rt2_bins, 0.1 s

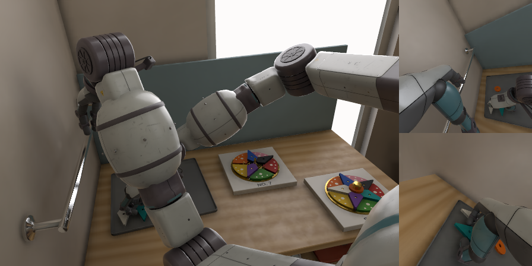R 755 -10 7, 2 3 -100, 55 83 3, 24, tips 24 27 134, 25 89 135, 9 54 93. L 723 71 360, 0 0 -100, -100 0 0, 119, tips 21 14 152, 30 -130 154, 6 -130 154. Base. Camera 104 377 723, 60 -63 -50, -74 -67 -5

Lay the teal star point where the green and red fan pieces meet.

0 126 126 128 128 128 128 203 128 128 128 128 128 128 128 128 128 128 128 128 128 128 128 0 128 128 128 128 128 128 128 128 128 128 128 128
